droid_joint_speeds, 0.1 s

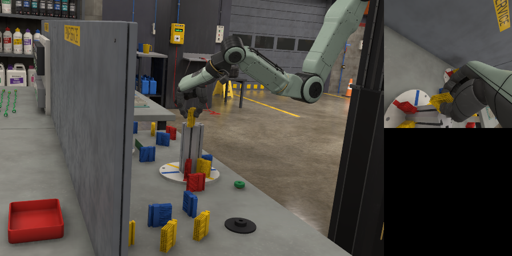R joints -10 20 96 -36 -93 21, 654 -24 248, -15 -31 -94, 89 -46 1, 14, tips 19 39 148, 31 71 150, 8 71 150, -14 51 68. Torso joints 785. Base. Camera 1093 1260 510, -32 -92 -23, -95 31 7

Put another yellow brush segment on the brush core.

[-0.02, -0.04, 0.07, 0.02, 0.01, -0.19, 1.00, 0.000, 0.000, 0.000, 0.000, 0.000, 0.000, 0.000, 0.000, 0.000, 0.000, 0.000, 0.000, 0.000, 0.000, 0.000, 0.00]
